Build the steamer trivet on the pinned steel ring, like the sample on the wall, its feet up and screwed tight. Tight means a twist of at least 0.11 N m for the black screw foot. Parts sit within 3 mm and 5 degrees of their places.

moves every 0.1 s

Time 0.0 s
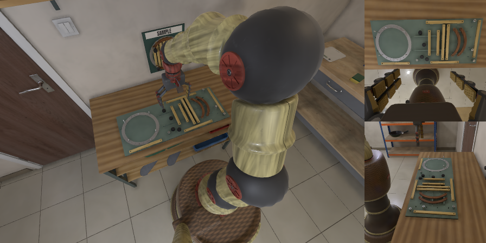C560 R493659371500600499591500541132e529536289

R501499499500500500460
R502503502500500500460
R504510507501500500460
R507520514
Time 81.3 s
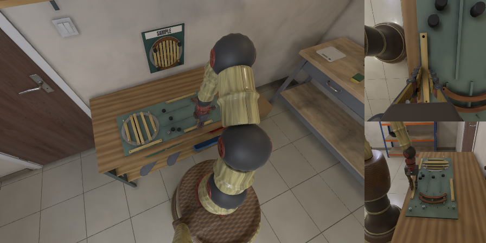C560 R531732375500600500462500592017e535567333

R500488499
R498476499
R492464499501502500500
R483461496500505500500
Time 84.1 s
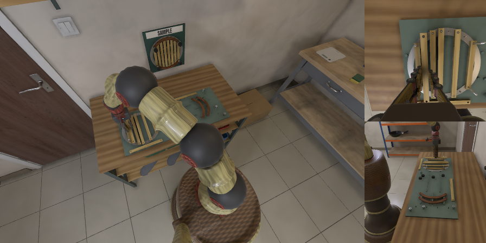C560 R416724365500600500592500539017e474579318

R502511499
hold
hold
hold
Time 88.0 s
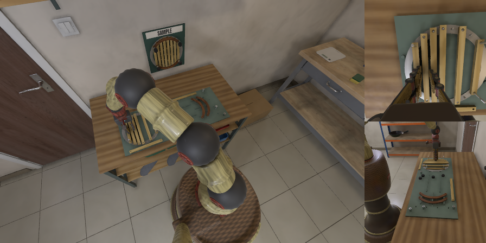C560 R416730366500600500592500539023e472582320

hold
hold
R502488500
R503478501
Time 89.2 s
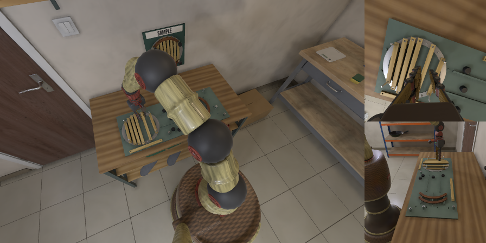C560 R438716385499600499570501572023e487573326

R537498530501482499500
R537498530501482499500
R537498530501481500500
R537499530501481500500
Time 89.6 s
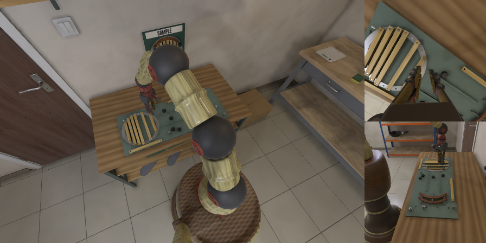C560 R453716397499600500547501588023e495573332

R537498530501482499500
R537498530500482499500
R537498530500481499500
R537499530501481499500
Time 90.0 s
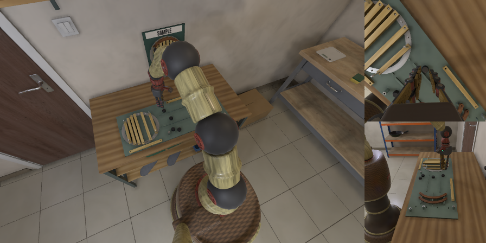C560 R469716410500600499522501598023e502575339

R536498531501482500500
R537498530501482500500
R537498530501481500500
R537498529501481499500
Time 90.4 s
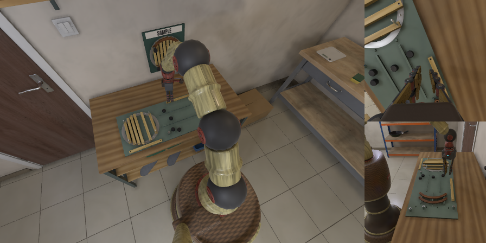C560 R483716423499600500494500600023e510578346

R537499530501482499500
R536498530501482500500
R534499527501483500500
R530501523501484499500
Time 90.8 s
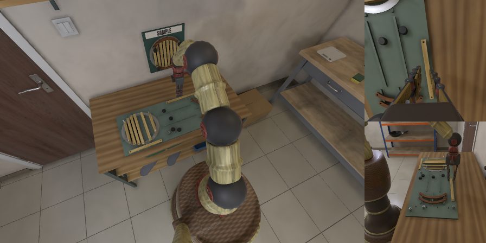C560 R498716435499600500469500595023e518583352

R520505516501489499500
R510509508
R503507501500499500500
hold
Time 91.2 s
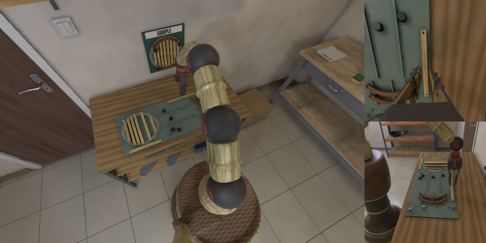C560 R502719439499600499462500592023e520588355

hold
hold
hold
hold
R499499499
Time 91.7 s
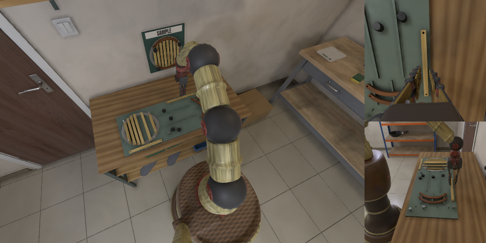C560 R502719439500600500462500592023e520587355

hold
R499498499
hold
hold
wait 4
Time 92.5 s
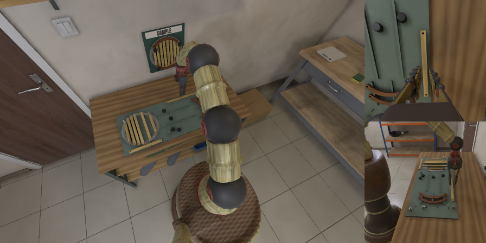C560 R502719439500600500462500592023e520588355

R500508497
R499518496
R499524497
R500522499
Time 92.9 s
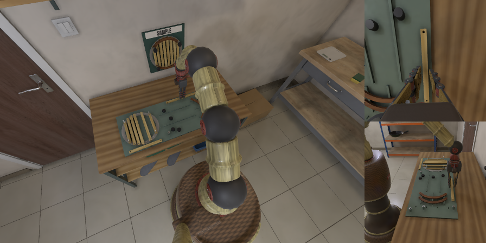C560 R501727438500600499462500592023e519591357

R501517499
R501510499
R500504498
R500500498
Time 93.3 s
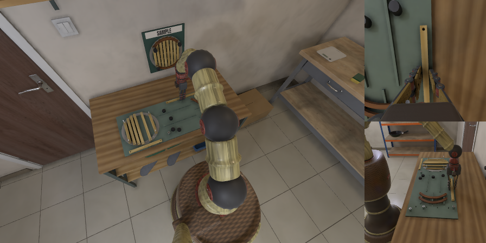C560 R501732438500600500462500592023e519595358

hold
hold
R500498499500500500487
hold
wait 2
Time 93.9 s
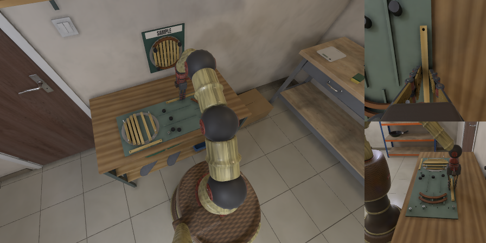C560 R501732438500600500462500592020e519595359

hold
hold
hold
R500498499501500500492
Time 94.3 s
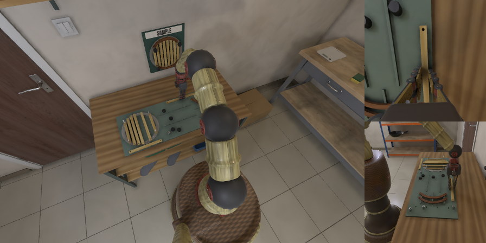C560 R501732438500600500462500592017e519595359

hold
hold
hold
R500489499
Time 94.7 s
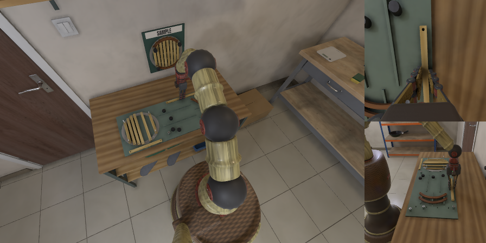C560 R501732438500600500462500592017e519595358

R500478498
R496465495500501500500
R491460490499503500500
R485467485499508500500
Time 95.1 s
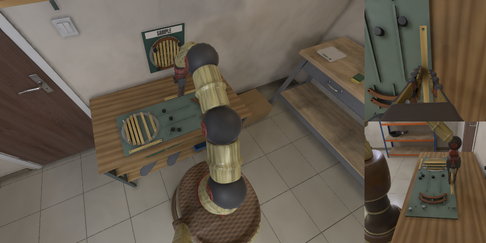C560 R499718436499600501465499594017e519586354

R481481481499514500500
R477492476499518500500
R474496474500519500500
R472498472500519500500
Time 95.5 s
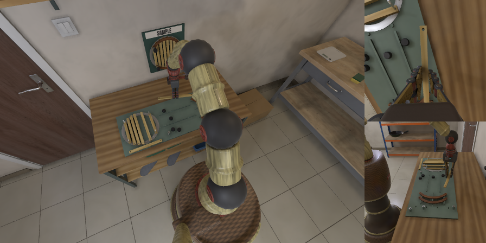C560 R489715426500600501490499600017e514580348

R472498472500518500500
R473498472499518501500
R473499472499518501500
R473497473500518501500
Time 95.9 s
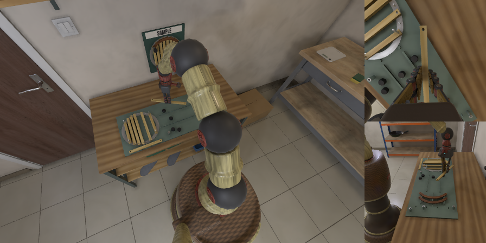C560 R477715415500600500517500598017e508576342

R473498473500518500500
R473498472499519501500
R473499472499519501500
R473498473499518501500
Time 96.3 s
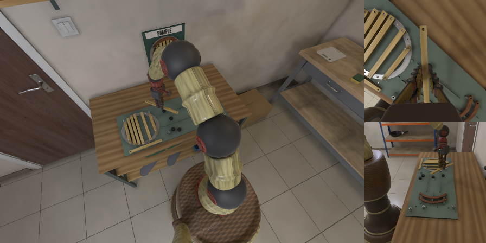C560 R465715403500600500544500590017e502573336

R473498473500518501500
R473498472500518501500
R473498472499518500500
R473498473499518500500
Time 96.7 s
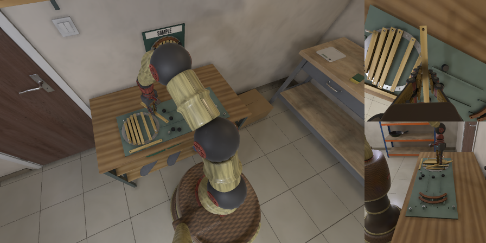C560 R453715392501600500566499575017e496571331

R474499472499518501500
R474499472500518501500
R474498473500519501500
R474498474500519501500
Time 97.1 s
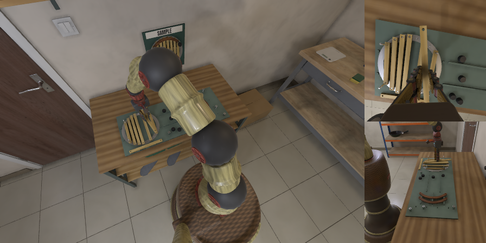C560 R442715381501600501584499554017e490570325

R476502475499517501500
R481513480499513501500
R487523486499509501500
R494525493
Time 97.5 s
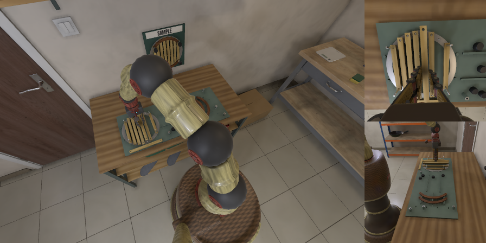C560 R434722374500600500592500539017e484574323

R499519497
R502509499
hold
hold
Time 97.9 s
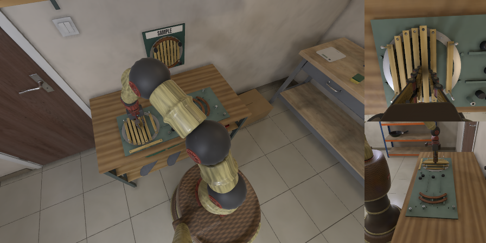C560 R434726373500600500592500539017e482577324

hold
hold
hold
R502498500
hold
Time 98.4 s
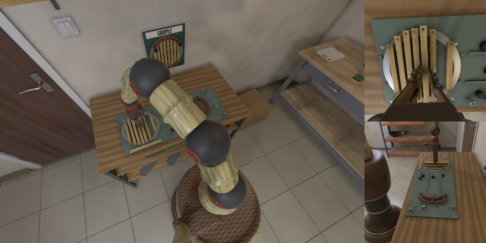C560 R434726373500600500592500539017e482577324

R502498500
hold
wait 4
R501501500
R501505501
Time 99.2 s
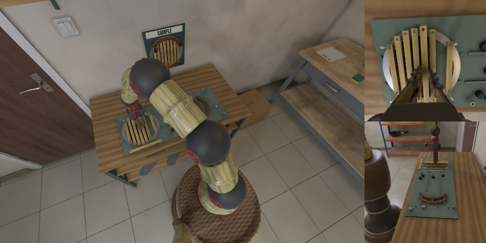C560 R434727374500600500592500539017e482577324

R501507500
R501505500
R501502499501500500500
hold
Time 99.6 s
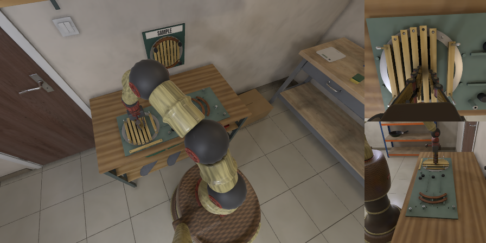C560 R434729374500600500592500539017e481579325

hold
Re494502507
hold
hold
